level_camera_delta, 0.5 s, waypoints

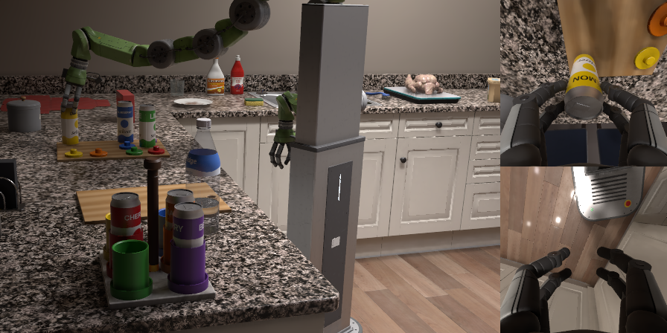R 160 663 2500, 0 100 0, -78 0 -63, 40, tips 18 -28 147, 18 28 146, -18 28 146, -18 -28 146. L -638 415 2257, -24 97 -5, 21 0 -98, 49, tips 18 32 147, 18 -33 147, -18 -33 147, -18 33 147. Base. Camera 1471, 1 26 96, 100 -3 0

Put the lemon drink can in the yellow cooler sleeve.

R500500500500500500501t500500500i500500500m500500500r500500500 L500500500500500500473t500476492i500532490m500533489r500466489 B500500500
